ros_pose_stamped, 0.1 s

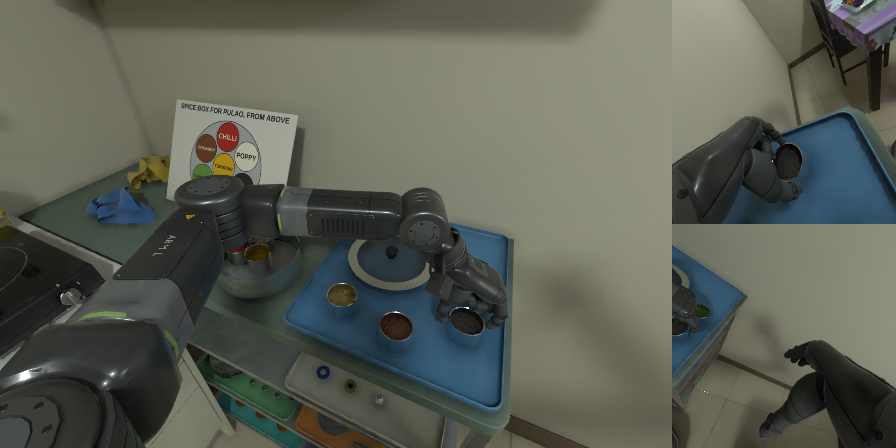R 406 -208 233, 0 0 -100, 100 0 0, 96, tips 15 -12 123, 21 106 124, 4 106 125, -13 107 122, -28 104 102. L 469 49 46, 0 0 -100, -42 91 0, 41, tips 15 -8 124, 15 -85 125, 6 -44 74, -10 -40 66, -22 -40 59. Base. Camera 86 49 497, 65 46 -60, 56 -83 -2
right_pose: {position: {x: 0.4056, y: -0.2075, z: 0.2327}, orientation: {x: -0.707, y: -0.707, z: 0.001, w: 0.001}}
right_gripper: {position: 0.0960}
right_thumb: {thumb_x: 0.0150, thumb_y: -0.0121, thumb_z: 0.1231}
right_index: {index_x: 0.0211, index_y: 0.1057, index_z: 0.1242}
right_middle: {middle_x: 0.0040, middle_y: 0.1063, middle_z: 0.1253}
right_ring: {ring_x: -0.0125, ring_y: 0.1067, ring_z: 0.1216}
right_little: {little_x: -0.0281, little_y: 0.1044, little_z: 0.1022}
left_pose: {position: {x: 0.4692, y: 0.0489, z: 0.0464}, orientation: {x: 0.215, y: -0.977, z: -0.002, w: 0.001}}
left_gripper: {position: 0.0414}
left_thumb: {thumb_x: 0.0145, thumb_y: -0.0082, thumb_z: 0.1243}
left_index: {index_x: 0.0149, index_y: -0.0855, index_z: 0.1255}
left_middle: {middle_x: 0.0062, middle_y: -0.0437, middle_z: 0.0738}
left_ring: {ring_x: -0.0099, ring_y: -0.0401, ring_z: 0.0661}
left_little: {little_x: -0.0218, little_y: -0.0396, little_z: 0.0593}
base: {forward: 0.0000, left: 0.0000, turn_left: 0.000}

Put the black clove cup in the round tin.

right_pose: {position: {x: 0.4053, y: -0.2076, z: 0.2328}, orientation: {x: -0.707, y: -0.707, z: 0.001, w: 0.001}}
right_thumb: {thumb_x: 0.0149, thumb_y: -0.0120, thumb_z: 0.1231}
left_pose: {position: {x: 0.4697, y: 0.0492, z: 0.0435}, orientation: {x: 0.215, y: -0.977, z: -0.002, w: 0.000}}
left_gripper: {position: 0.0362}
left_thumb: {thumb_x: 0.0145, thumb_y: -0.0120, thumb_z: 0.1243}
left_index: {index_x: 0.0149, index_y: -0.0810, index_z: 0.1255}
left_middle: {middle_x: 0.0062, middle_y: -0.0436, middle_z: 0.0737}
left_ring: {ring_x: -0.0100, ring_y: -0.0404, ring_z: 0.0656}
left_little: {little_x: -0.0216, little_y: -0.0396, little_z: 0.0593}
